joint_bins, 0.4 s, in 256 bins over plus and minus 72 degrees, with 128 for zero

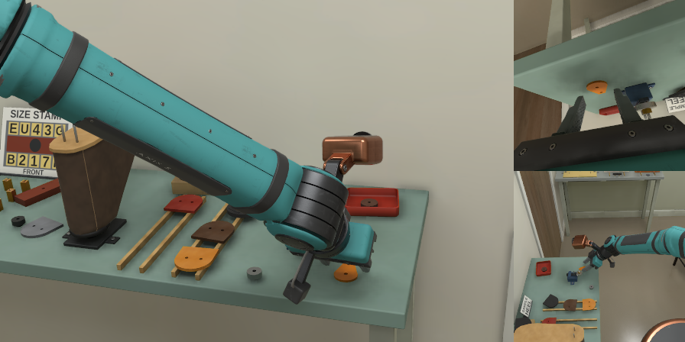R joints 73 7 122 62 35 -95, 373 -617 27, 62 -30 -72, 43 90 0, 50. Camera -441 -499 534, 92 0 -40, -3 -100 -7

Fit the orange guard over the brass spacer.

128 129 129 130 127 126 116
